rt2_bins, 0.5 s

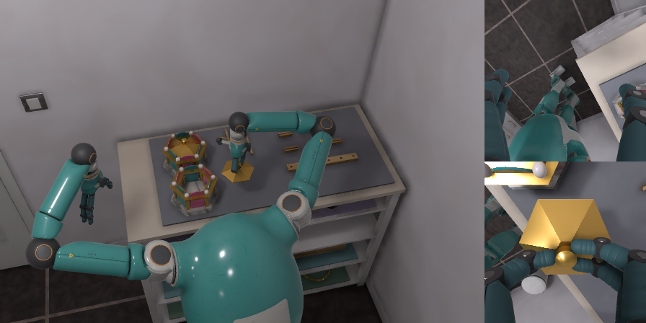R 396 -181 177, 0 1 -100, 78 -62 -1, 14, tips 0 -17 129, 12 14 131, -12 14 131. L 355 340 287, 0 1 -100, 73 -69 -1, 126, tips 0 75 145, 12 -74 147, -12 -74 147. Base. Camera -755 343 1682, 59 -28 -76, -41 -91 1

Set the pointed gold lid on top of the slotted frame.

0 156 217 133 129 127 126 255 128 128 128 128 129 128 128 128 128 128 128 128 128 128 128 0 128 128 128 128 128 128 128 128 128 128 128 128
